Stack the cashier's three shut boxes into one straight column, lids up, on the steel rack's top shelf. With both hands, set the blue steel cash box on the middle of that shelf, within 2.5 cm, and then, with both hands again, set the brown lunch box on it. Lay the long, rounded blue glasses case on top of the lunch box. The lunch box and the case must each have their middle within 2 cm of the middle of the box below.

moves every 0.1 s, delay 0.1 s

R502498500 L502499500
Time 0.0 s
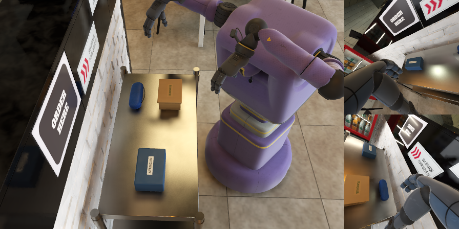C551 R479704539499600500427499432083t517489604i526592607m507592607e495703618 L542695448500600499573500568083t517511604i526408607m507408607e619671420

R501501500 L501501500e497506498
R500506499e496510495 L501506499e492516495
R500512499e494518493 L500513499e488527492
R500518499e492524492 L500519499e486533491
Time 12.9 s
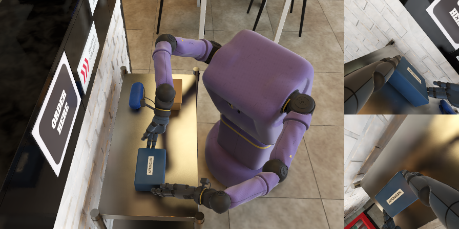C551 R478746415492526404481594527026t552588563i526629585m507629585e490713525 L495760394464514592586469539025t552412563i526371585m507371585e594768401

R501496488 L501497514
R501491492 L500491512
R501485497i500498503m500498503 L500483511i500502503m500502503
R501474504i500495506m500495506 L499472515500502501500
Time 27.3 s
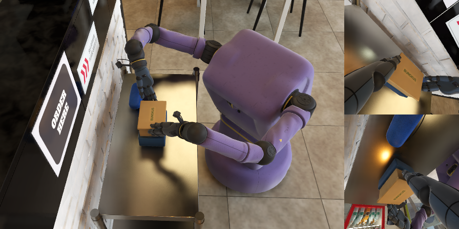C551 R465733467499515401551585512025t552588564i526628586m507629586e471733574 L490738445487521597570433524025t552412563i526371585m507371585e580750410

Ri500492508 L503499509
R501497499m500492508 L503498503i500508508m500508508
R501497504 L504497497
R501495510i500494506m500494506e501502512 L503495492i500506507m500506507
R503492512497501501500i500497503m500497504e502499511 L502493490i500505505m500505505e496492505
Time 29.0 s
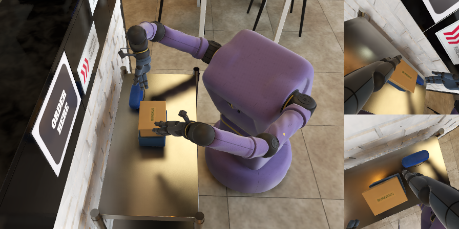C551 R471723471538555426478584550027t552588563i526630584m507630584e477717554 L496722435491518598570431519026t553413564i526371585m507371585e581739411

R500512513510480518500t498501500i500501499m500500499 L519496485
R500514515510481518500t497501500 L519497485t501500500
R498517518511481517500 L518499486
R495519520511480517500t499500500 L518499485
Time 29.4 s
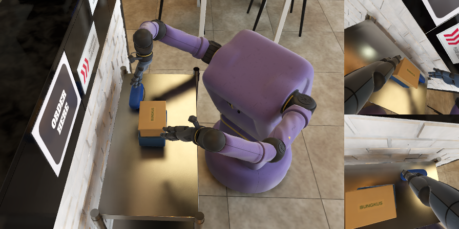C551 R471729477540575447443565550027t551588563i526631584m507631584e478715555 L504721428491518598570431519026t552412563i526371585m507371585e586740407

R493520521510480518500t501500500 L519500485e512502492
R491521523510480518500 L519501486e513502492
R488523525511480517500 L518503486
R486525527511480517500 L518503486
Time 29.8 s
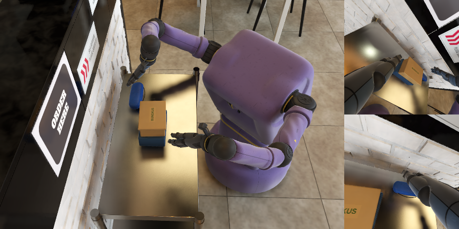C551 R467739486530591471416539537027t551588563i526631584m507631584e476717562 L511722421491518598570431519026t554413563i526371585m507371585e592741402

R483527528510481517500 L517503486
R482526529510481517500 L515503488
R483522526509483514500 L511502492
R487517520507487511500 L507501496
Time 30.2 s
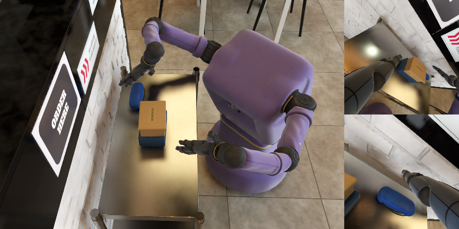C551 R459750499511599493402511514027t552588563i526631584m507631584e474724573 L517724415491518598570431519026t554413563i526371585m507371585e597743399

R493509511504493507500 L504500498
R498502504
hold
hold
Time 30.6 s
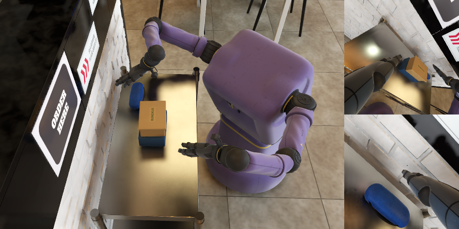C551 R455755504500600500400500502027t552588563i526631584m507631584e474727579 L519724413491518598570431519026t554413563i526371585m507371585e598744399

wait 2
L501498502
hold
L501499502
hold
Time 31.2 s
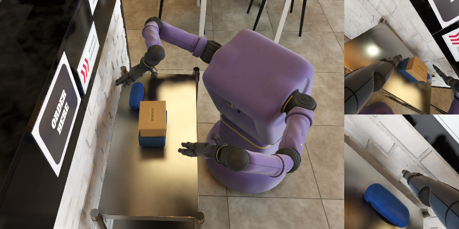C551 R455755504500600500400500502027t552588563i526631584m507631584e474727579 L519724413491518598570431519026t554413563i526371585m507371585e598744399

hold
hold
Rt504497501i500498502m500498502
Rt516483511i500491510m500493508
Rt517458526i500477518m500479517
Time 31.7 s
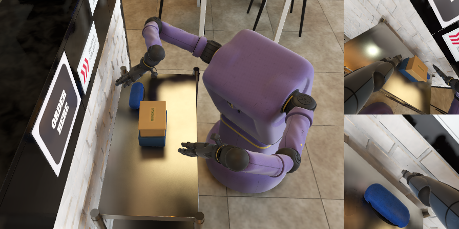C551 R455755504500600500400500502027t554586564i526629585m507629585e474727579 L519724414491518598570431519026t554413563i526371585m507371585e598744399

Rt497435538i500470519m500468519
Rt461423532i500471513m500473513
Rt453443518i500482506
Rt463466503m500492502
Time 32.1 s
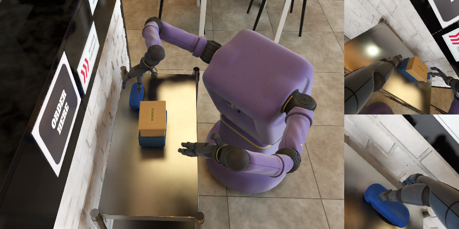C551 R455755504500600500400500502068t546514606i526597606m507597606e474727579 L519724414491518598570431519026t554413563i526371585m507371585e598744399

Rt482483497
Rt491491497i500498500m500498500
R501502500
R501508500
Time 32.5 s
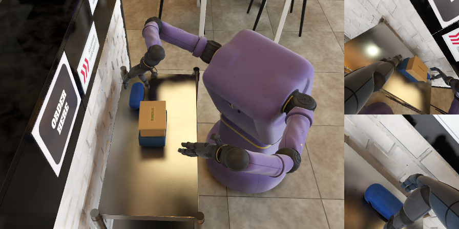C551 R455755504500600500400500502083t518490604i526592607m507592607e474727579 L519724414491518598570431519026t554413563i526371585m507371585e598744399

R501515501e499503499
R502520501
R502522500
R501523500
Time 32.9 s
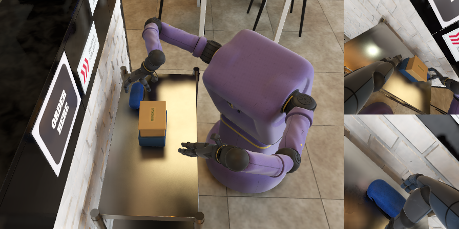C551 R455763504500600500400500502083t517489604i526592607m507592607e473729580 L519724414491518598570431519026t554413563i526371585m507371585e598744399

R501519500t500517502i500488500m500488500
R501512501
R502506501i500489500m500489500
Rt501500500i500499500m500501500
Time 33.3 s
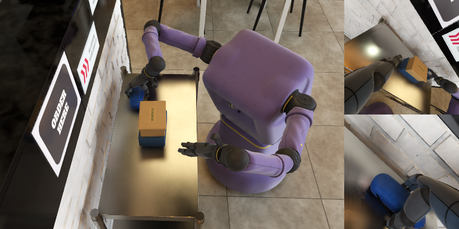C551 R455770504500600500400500503067t517501606i526583607m507583607e472732580 L519724414491518598570431519026t554413563i526371585m507371585e598744399

R501500500t500506501i500496501m500498501
Rt500513501i500491501m500496501
Rt500518500i500487500m500493500
hold
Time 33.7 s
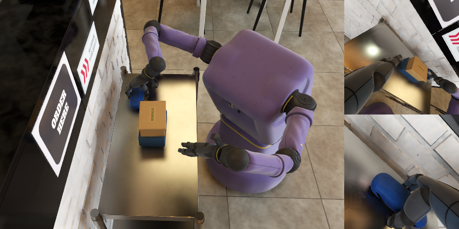C551 R455771504500600500400500502065t517503606i526583607m507583607e472733580 L519724414491518598570431519026t554413563i526371585m507371585e598744399

Rt501516500i500486499m500492500
Ri500486499
R501495500
R501489500
R501478500
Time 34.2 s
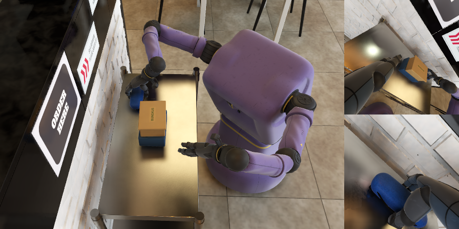C551 R455771504500600500400500502062t517505606i526582607m507582607e472733580 L519724414491518598570431519026t554413563i526371585m507371585e598744399

R501468501
R501466501
R501473500
R501484500
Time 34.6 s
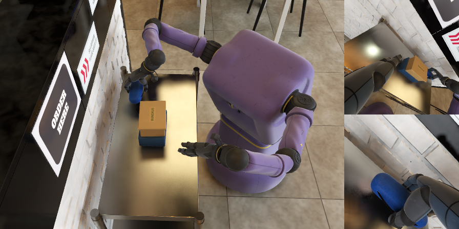C551 R455760504500600500400500502061t517505606i526581607m507581607e473729580 L519724414491518598570431519026t554413563i526371585m507371585e598744399

hold
hold
hold
hold
hold
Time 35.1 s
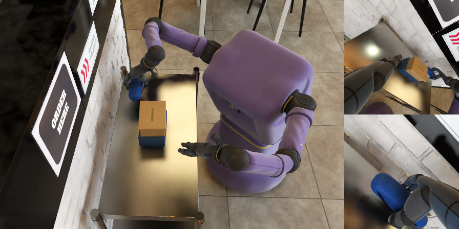C551 R455756504500600500400500502061t517505606i526581607m507581607e474728579 L519724414491518598570431519026t554413563i526371585m507371585e598744399

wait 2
R501492499
R502483496e502490491
R505469491e504483486
R508460485500499500500e506478480
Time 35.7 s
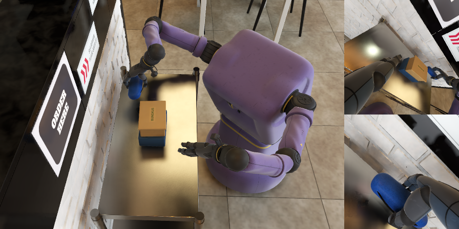C551 R456750502500600500400500503061t517505606i526581607m507581607e475724576 L519724414491518598570431519026t554413563i526371585m507371585e598744399

R511460476
R515466468
R518477461499499500500
R520488457
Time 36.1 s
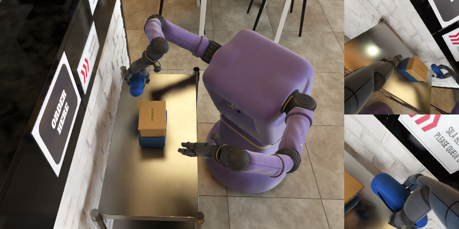C551 R461737491500600500400500502061t517505606i526581607m507581607e477716567 L519724414491518598570431519026t554413563i526371585m507371585e598744399

R521495455
R521498454500499501500
R521498455
R521499456
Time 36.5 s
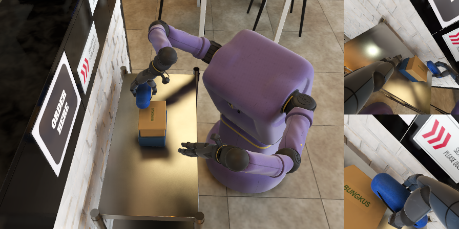C551 R470735469500600500400500500061t517505606i526581607m507581607e483711543 L519724413491518598570431519026t554413563i526371585m507371585e598744399

R520501459
R517504464500499500500
R510509478
R504513493
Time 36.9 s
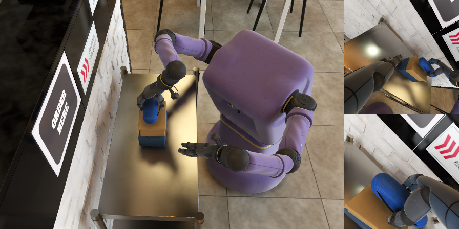C551 R477737455500600501400500499061t517505606i526581607m507581607e488710530 L519724413491518598570431519026t554413563i526371585m507371585e598744399

R501511501499500500500
R500505502
hold
hold
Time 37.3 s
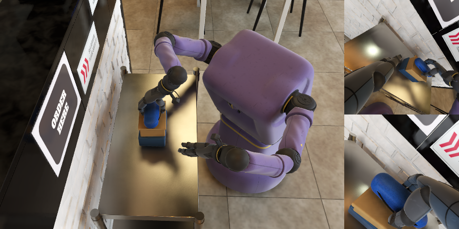C551 R477741454500600500400500499061t517505606i526581607m507581607e488712529 L519724413491518598570431519026t554413563i526371585m507371585e598744399

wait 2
R501500501t500511500i500490500m500495500
Rt500504500i500497500m500498500
Rt500499500i500501500m500501500
R500499501t500497500i500503500m500503500
Rt500496500i500505500m500505500
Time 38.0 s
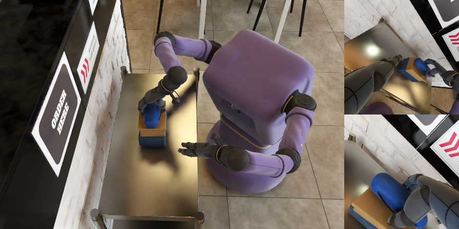C551 R477741454500600500400500499064t517503606i526583607m507583607e488712529 L519724413491518598570431519026t554413563i526371585m507371585e598744399

Rt500490500i500507500m500507500
Rt501490499i500505500m500504500
Rt500494499i500501500m500501500
R501498501t500499500i500498500m500498500
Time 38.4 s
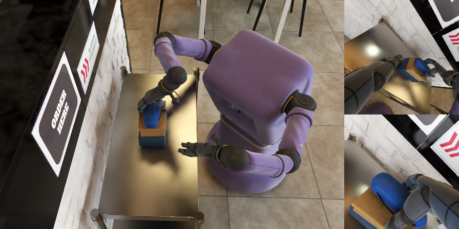C551 R477741454500600500400500499080t517493605i526589607m507589607e488713529 L519724413491518598570431519026t554413563i526371585m507371585e598744399

R501493501
R501486501t500501500i500499500m500499500
R501475501
R502466502
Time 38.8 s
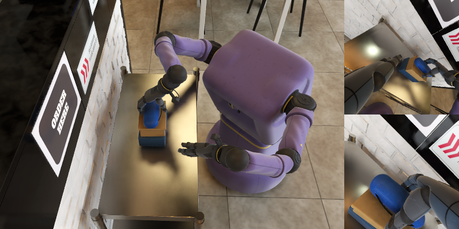C551 R477739454500600500400500499080t517493605i526588607m507588607e489712528 L519724413491518598570431519026t554413563i526371585m507371585e598744399

R510463507
R519466512
R527473518e510484508
R532481521e508485511
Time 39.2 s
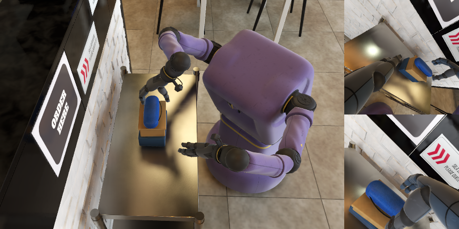C551 R481724456500600500400500499079t517493605i526588607m507588607e494705529 L519724413491518598570431519026t554413563i526371585m507371585e598744399

R527487518e506489510
R518492512e505493505
R509495506e503496502
hold
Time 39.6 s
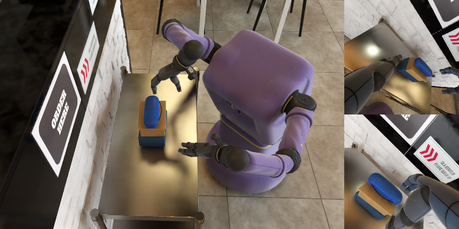C551 R492719463500600500400500499079t517493605i526588607m507588607e497700534 L519724413491518598570431519026t554413563i526371585m507371585e598744399

hold
hold
hold
hold
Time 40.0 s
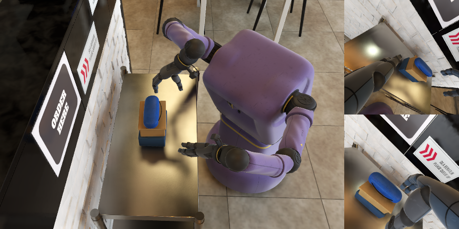C551 R492719463500600500400500499079t517493605i526588607m507588607e497699534 L519724413491518598570431519026t554413563i526371585m507371585e598744399

hold
hold
hold
hold
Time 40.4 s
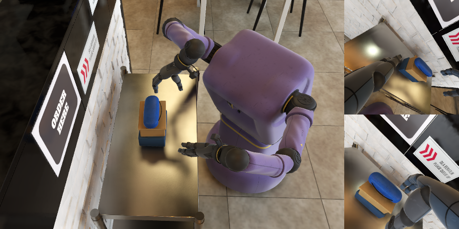C551 R492718463500600500400500499079t517493605i526588607m507588607e497699534 L519724413491518598570431519026t554413563i526371585m507371585e598744399

hold
hold
hold
hold
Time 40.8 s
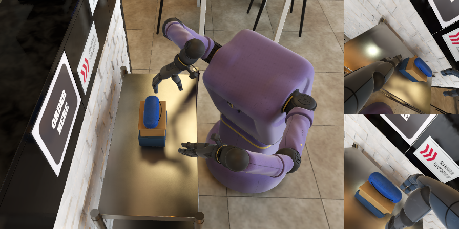C551 R492718463500600500400500499079t517493605i526588607m507588607e497699534 L519724413491518598570431519026t554413563i526371585m507371585e598744399

done
